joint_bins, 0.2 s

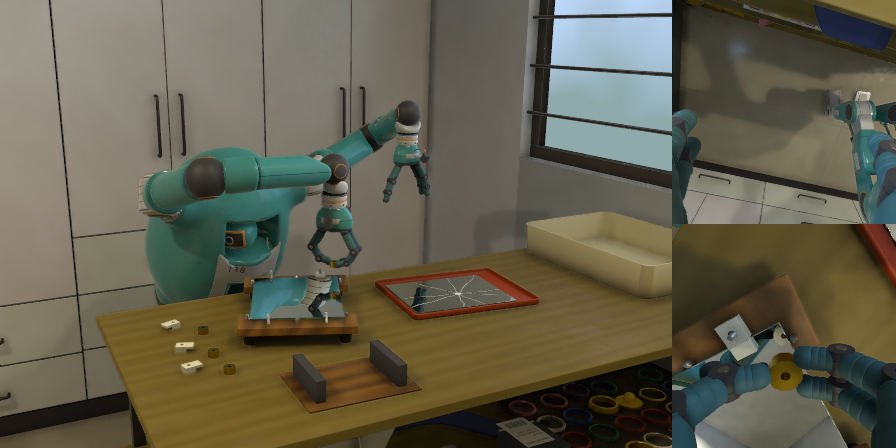R joints 135 40 -82 92 -73 88 -131, 479 29 88, 1 0 -100, 85 53 1, 15, tips 0 -17 129, 12 14 131, -12 16 131. L joints 127 137 -70 127 -61 109 -67, 270 450 171, -1 0 -100, 0 -100 0, 126, tips 0 75 145, 12 -74 147, -12 -74 147. Torso joints 341. Base. Camera 1829 -1001 640, -77 59 -26, 61 79 0

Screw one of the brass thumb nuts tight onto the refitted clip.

126 133 132 139 126 129 107 1 128 128 128 128 128 128 128 128 128 128 128 128 128 128 128 128 255 128 128 128 128 128 128 128 128 128 128 128 128 128
